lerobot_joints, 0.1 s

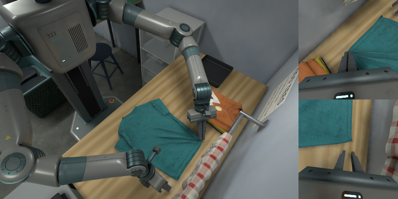R joints 73 26 -89 76 -120 55 -30, 807 -113 811, 45 19 -87, 89 -10 44, 24. L joints 72 33 -86 75 71 -52 -172, 807 186 812, 41 -25 -88, -59 -81 -4, 4. Torso joints 705. Base. Camera 822 -233 1608, -38 43 -82, 75 67 0
{"right_j1.pos": 73.1, "right_j2.pos": 25.9, "right_j3.pos": -88.8, "right_j4.pos": 75.7, "right_j5.pos": -119.8, "right_j6.pos": 55.1, "right_j7.pos": -29.8, "right_grip.pos": 19, "left_j1.pos": 72.2, "left_j2.pos": 33.3, "left_j3.pos": -86.4, "left_j4.pos": 74.6, "left_j5.pos": 70.6, "left_j6.pos": -51.8, "left_j7.pos": -171.9, "left_grip.pos": 3, "t1.pos": 704.9, "forward.pos": 0.0, "left.pos": 0.0, "turn_left.pos": 0.0}

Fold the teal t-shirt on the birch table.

{"right_j1.pos": 73.3, "right_j2.pos": 26.0, "right_j3.pos": -88.7, "right_j4.pos": 75.4, "right_j5.pos": -119.4, "right_j6.pos": 55.2, "right_j7.pos": -30.2, "right_grip.pos": 19, "left_j1.pos": 72.2, "left_j2.pos": 33.3, "left_j3.pos": -86.4, "left_j4.pos": 74.7, "left_j5.pos": 70.6, "left_j6.pos": -51.8, "left_j7.pos": -171.9, "left_grip.pos": 5, "t1.pos": 704.9, "forward.pos": 0.0, "left.pos": 0.0, "turn_left.pos": 0.0}
